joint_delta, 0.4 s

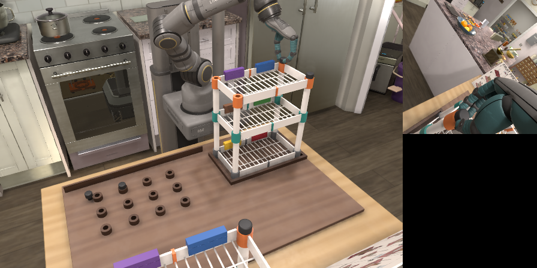R joints 64 45 126 91 -60 83 34, 432 113 297, 0 0 -100, 96 29 0, 12, tips 12 25 105, 21 49 106, 5 49 105. Torso joints 475. Base. Camera 1145 -474 663, -75 33 -57, 43 90 -3

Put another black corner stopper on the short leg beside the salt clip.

R500500499501500499500504t500498500i500503500m500503500
